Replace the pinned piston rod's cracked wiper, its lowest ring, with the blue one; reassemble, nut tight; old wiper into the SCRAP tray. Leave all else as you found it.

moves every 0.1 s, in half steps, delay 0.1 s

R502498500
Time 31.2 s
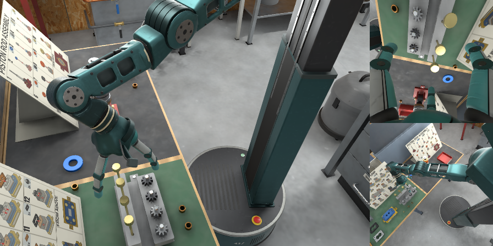C547 R467654362500600500400500496148t500416653i573542653m427542653e496582406

R500494500
R500484500e500484500
R500470500e500468500
R500456500e500458500
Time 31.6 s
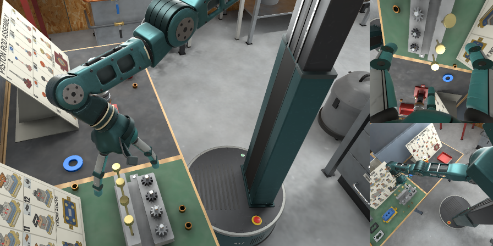C547 R467651362500600500400500496148t500416653i573542653m427542653e496581406

R502446502e500456500
R500444502e500452500
R500448500e500452500
R500454500e500454500
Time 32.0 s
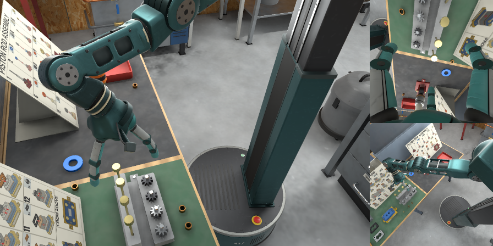C547 R467640362500600500400500496148t500416653i573542653m427542653e496572406

R502454500e500454500
R502456502e500454500
R502456500e500456500
R500464500e500456500
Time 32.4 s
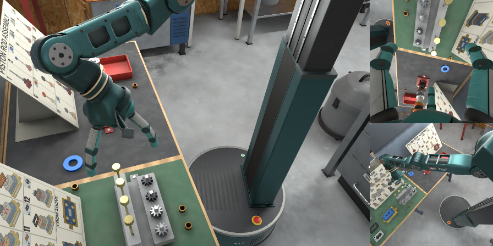C547 R467631362500600500400500496148t500416653i573542653m427542653e496562406

R500476500e500466500
Re502486502
hold
hold
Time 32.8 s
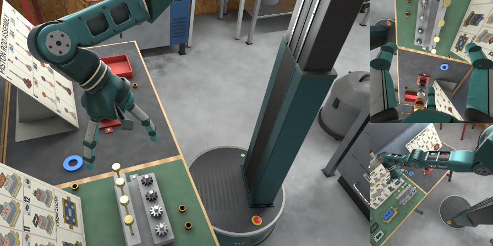C547 R467626362500600500400500496148t500416653i573542653m427542653e496555406

hold
hold
R493500496497500503500
R482502490492500509500
R467508483486500516500
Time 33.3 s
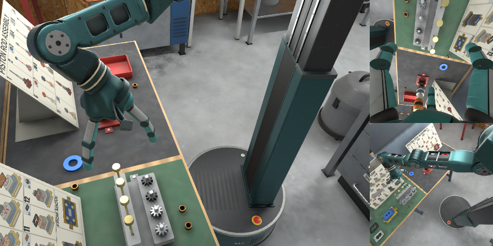C547 R466626361498600498400498496148t500416653i573542653m427542653e496555406

R452510477481498523500
R442510473476496526500
R438510473476496528500
R438510475477494530500
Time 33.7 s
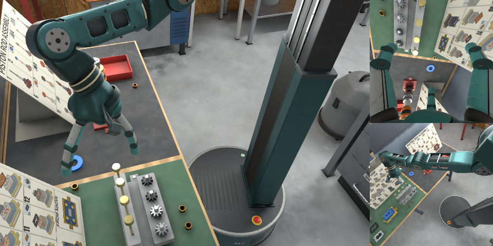C547 R454629355480596482402479496148t500416653i573542653m427542653e497563409

R438508476477490532500
R440508483479486532500
R443506488481484531500
R448504495484482529500
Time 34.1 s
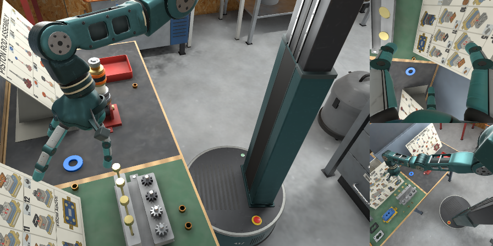C547 R442630351464587467409460493148t500416653i573542653m427542653e497568411

R451500500486478528500
R456500507488474526500
R459498512491472525500
R465496519495470523500
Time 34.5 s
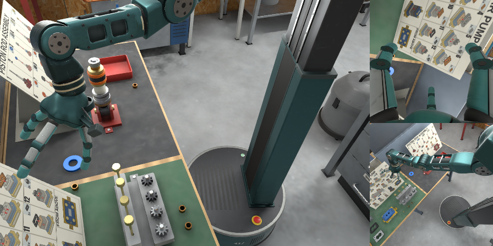C547 R432630351455575452421442483148t500416653i573542653m427542653e496572415

R471492522497468522500
R476492528500466518500
R479490530503466517500
R484488535505466515500
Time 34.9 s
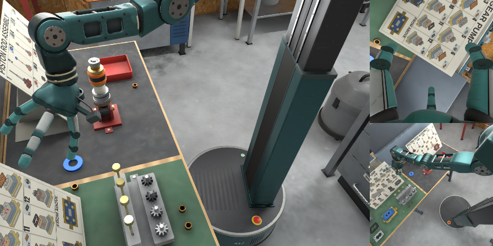C547 R425628356458567439439430464148t500416653i573542653m427542653e494576422

R488488538507466514500
R490486539509466514500
R494486540512466513500
R498486540514466513500
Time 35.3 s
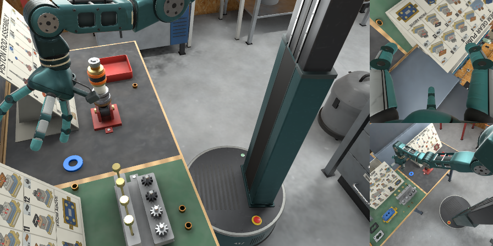C547 R423626364466567434455427448148t500416653i573542653m427542653e492577425

R497484542514466513500
R501484543514468511500
R503484546516468510500
R505484546518468510500
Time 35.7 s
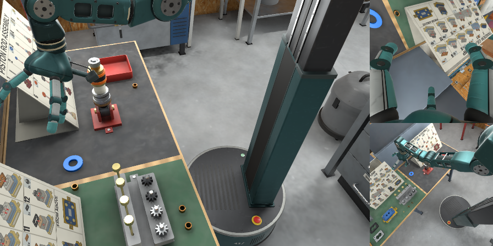C547 R424622374478573435479431430148t500416653i573542653m427542653e491578429

R506482546518468512500
R506484546518468512500
R506484546518468512500
R508482547518468512500
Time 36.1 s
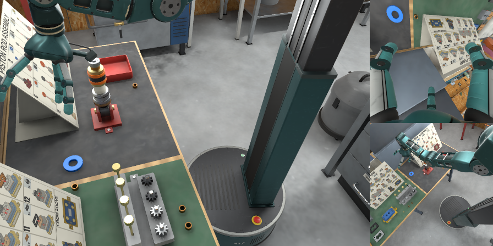C547 R425619383485578440500439421148t500416653i573542653m427542653e491580431

R508482547518468512500
R508484547520470512500
R508482547520470512500
R510484547518468510500
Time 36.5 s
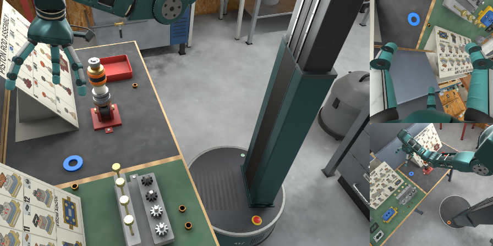C547 R427615393491585448524451416148t500416653i573542653m427542653e492583433

R508484547518468510500
R508482547518468512500
R509482545520468512500
R511484545520468512500
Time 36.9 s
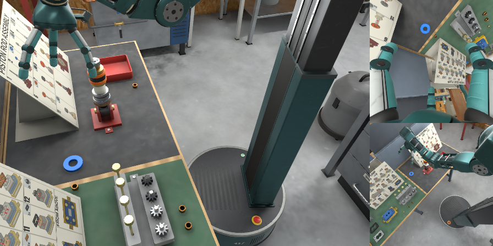C547 R429612405495591460550468419148t500416653i573542653m427542653e494587436

R508484547518468512500
R508484547518470510500
R508482547520470510500
R510482547520468512500
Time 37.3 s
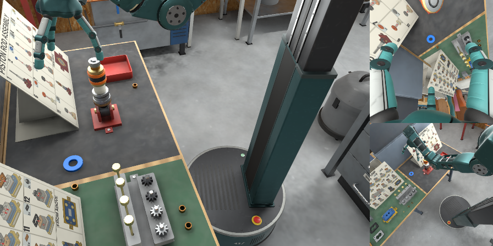C547 R431608415494596472569483430148t500416653i573542653m427542653e495590438

R510484547518468512500
R510484547518468512500
R510484547518468512500
R511486545518468510500
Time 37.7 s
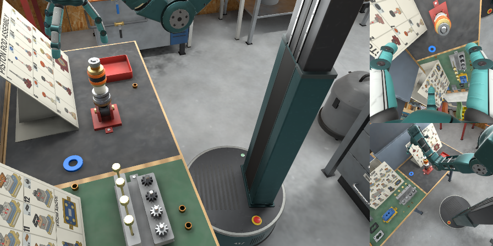C547 R433604425491598483585499447148t500416653i573542653m427542653e498594442

R513488544519468508500
R521494537519470506500
R529504529518472500500
R536516512514478491500
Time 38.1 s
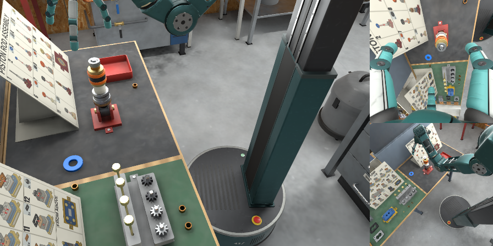C547 R437603433489599493593508465148t500416653i573542653m427542653e500597444

R539524498511486486500
R533524491507492485500
R522518490504498489500
R509510494
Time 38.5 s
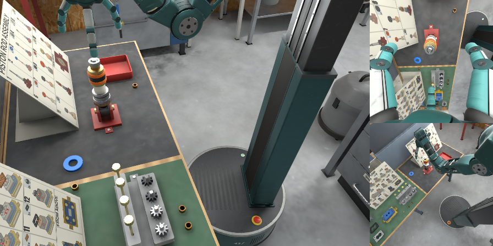C547 R444607433498600500597502475148t500416653i573542653m427542653e503600444

hold
R500500500500500498500
hold
hold
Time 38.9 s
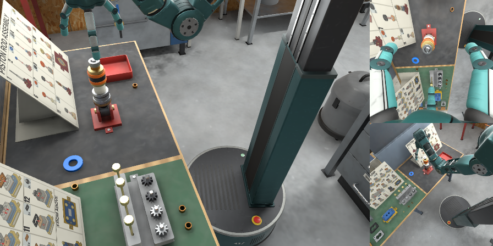C547 R445608433500600500597500475148t500416653i573542653m427542653e504600443

R504508499500502500500
R510522500498504500500
R521542498498506500500
R529558498500510500500
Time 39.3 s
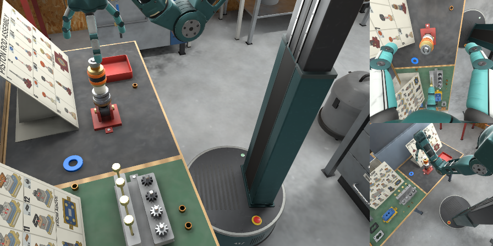C547 R446611432500600500596500473148t500416653i573542653m427542653e505601444

R533568497502512500500
R531564498500512500500
R523548499500508502500
R515530499500506502500
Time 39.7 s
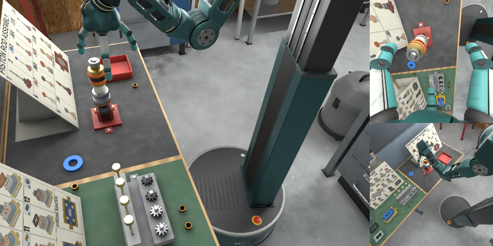C547 R453625432500600500594500465148t500416653i573542653m427542653e515608445

R506516499500502500500
hold
hold
hold
